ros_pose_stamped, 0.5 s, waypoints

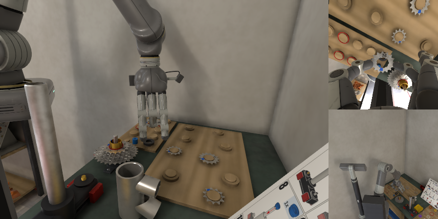R 468 -175 101, 6 0 -100, -34 -94 -2, 50, tips 0 -38 163, 30 101 174, 0 35 165, -30 95 176. Camera 259 -678 320, 42 85 -31, 90 -44 4
pose: {position: {x: 0.4683, y: -0.1754, z: 0.1014}, orientation: {x: -0.985, y: 0.171, z: -0.028, w: 0.006}}
gripper: {position: 0.0504}
thumb: {thumb_x: 0.0000, thumb_y: -0.0384, thumb_z: 0.1626}
index: {index_x: 0.0303, index_y: 0.1005, index_z: 0.1742}
middle: {middle_x: 0.0000, middle_y: 0.0353, middle_z: 0.1647}
ring: {ring_x: -0.0303, ring_y: 0.0953, ring_z: 0.1758}

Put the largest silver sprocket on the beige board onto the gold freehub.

pose: {position: {x: 0.3640, y: -0.2113, z: 0.1196}, orientation: {x: -0.962, y: 0.272, z: -0.010, w: 0.003}}
gripper: {position: 0.0348}
thumb: {thumb_x: 0.0000, thumb_y: -0.0317, thumb_z: 0.1602}
index: {index_x: 0.0303, index_y: 0.0985, index_z: 0.1752}
middle: {middle_x: 0.0000, middle_y: 0.0258, middle_z: 0.1614}
ring: {ring_x: -0.0303, ring_y: 0.0949, ring_z: 0.1760}
